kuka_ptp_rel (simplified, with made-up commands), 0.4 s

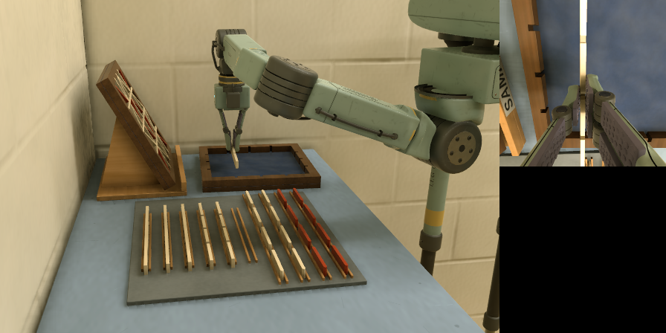R joints -1 110 83 97 69 95 6, 548 -386 900, 0 1 -100, -97 23 0, 5. Torso joints 561. Base. Camera 956 851 1281, -33 -89 -32, -94 34 0

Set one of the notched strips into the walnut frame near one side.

PTP_REL {A1 1.48, A2 -0.69, A3 1.28, A4 -0.45, A5 0.90, A6 -0.94, A7 -0.58}
GRIP(0.2)
